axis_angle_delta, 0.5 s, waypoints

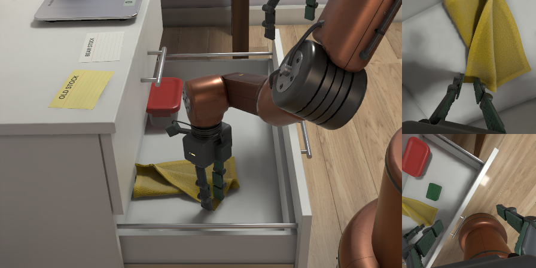R 510 14 273, 0 0 -100, 0 -100 0, 138. L 406 388 29, 0 -5 -100, 11 -99 5, 30. Camera -300 1033 869, 62 -54 -57, -68 -73 -4

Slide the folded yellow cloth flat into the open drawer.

right position: 0.0 0.0 0.0
left position: 0.0 0.0 -0.6; rotation: 0.52 -0.85 0.00 0.2; gripper: 2.0
